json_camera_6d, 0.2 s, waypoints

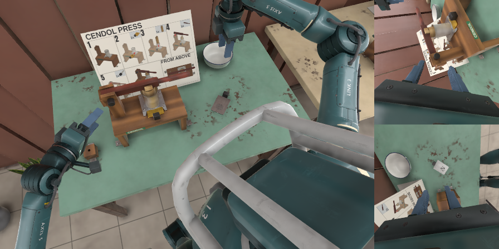R 122 -246 730, 3 45 89, 29 85 -44, 40. L -264 -14 652, 30 -66 69, -47 53 71, 60. Base. Camera 848, 0 -45 -89
{"right": {"position": [0.122, -0.246, 0.730], "rotation": [0.956, -0.273, 0.110, 0.293, 0.851, -0.436], "gripper": 0.040}, "left": {"position": [-0.264, -0.014, 0.652], "rotation": [0.834, 0.532, 0.147, -0.465, 0.533, 0.707], "gripper": 0.060}, "base": [0.000, 0.000, 0.000]}

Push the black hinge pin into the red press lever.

{"right": {"position": [0.122, -0.246, 0.730], "rotation": [0.956, -0.273, 0.109, 0.293, 0.851, -0.436], "gripper": 0.040}, "left": {"position": [-0.272, 0.003, 0.633], "rotation": [0.833, 0.534, 0.149, -0.467, 0.531, 0.707], "gripper": 0.060}, "base": [0.000, 0.000, 0.000]}
